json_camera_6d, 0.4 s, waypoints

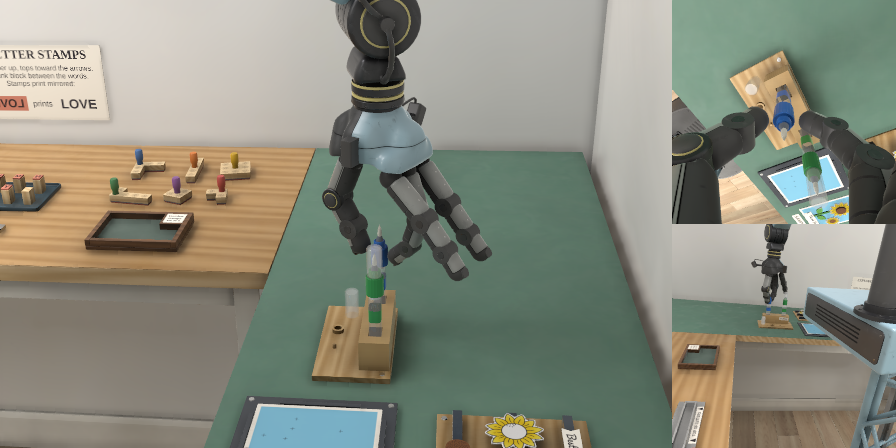R 52 22 1113, 3 90 43, 81 23 -54, 28, tips 0 -27 176, 30 122 160, 0 25 178, -30 124 157. Camera 630, -3 -90 -43
{"arm": {"position": [0.052, 0.022, 1.113], "rotation": [0.586, -0.364, 0.724, 0.810, 0.233, -0.538], "gripper": 0.028, "thumb": [0.000, -0.027, 0.176], "index": [0.030, 0.122, 0.160], "middle": [0.000, 0.025, 0.178], "ring": [-0.030, 0.124, 0.157]}}

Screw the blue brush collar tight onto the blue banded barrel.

{"arm": {"position": [0.052, 0.019, 1.112], "rotation": [-0.212, -0.421, 0.882, 0.977, -0.115, 0.180], "gripper": 0.028, "thumb": [0.000, -0.027, 0.176], "index": [0.030, 0.125, 0.157], "middle": [0.000, 0.024, 0.178], "ring": [-0.030, 0.125, 0.157]}}
